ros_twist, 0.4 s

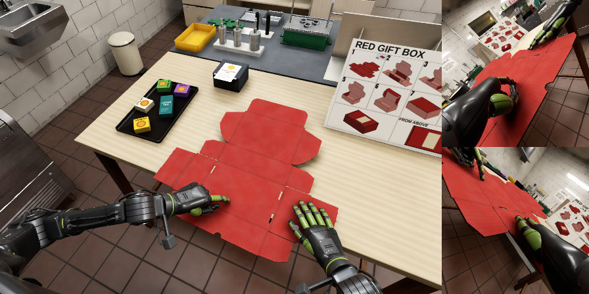R 458 -232 807, 28 17 -95, 78 53 33, 30, tips 55 104 74, 27 143 97, 5 154 101, -18 145 97, -40 122 85. L 423 56 841, 26 -17 -95, -78 54 -31, 0, tips 33 -78 94, 29 -110 121, 6 -40 64, -10 -37 59, -22 -38 55. Base. Camera 143 -158 1549, 56 31 -77, 42 -91 -5

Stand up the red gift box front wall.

right_twist: {linear: {x: -0.004, y: -0.003, z: -0.001}, angular: {x: 0.00, y: 0.00, z: 0.00}}
right_gripper: {position: 0.015}
right_thumb: {thumb_x: 0.000, thumb_y: 0.000, thumb_z: 0.000}
right_index: {index_x: 0.000, index_y: 0.000, index_z: 0.000}
right_middle: {middle_x: -0.002, middle_y: -0.003, middle_z: 0.001}
right_ring: {ring_x: 0.000, ring_y: 0.000, ring_z: 0.000}
right_little: {little_x: 0.000, little_y: 0.000, little_z: 0.000}
left_twist: {linear: {x: -0.001, y: 0.001, z: 0.000}, angular: {x: 0.00, y: 0.00, z: 0.00}}
left_gripper: {position: 0.000}
left_thumb: {thumb_x: 0.000, thumb_y: 0.000, thumb_z: 0.000}
left_index: {index_x: 0.000, index_y: 0.000, index_z: 0.000}
left_middle: {middle_x: 0.000, middle_y: 0.000, middle_z: 0.000}
left_ring: {ring_x: 0.000, ring_y: 0.000, ring_z: 0.000}
left_little: {little_x: 0.000, little_y: 0.000, little_z: 0.000}
cmd_vel: {linear: {x: 0.000, y: 0.000}, angular: {z: 0.000}}
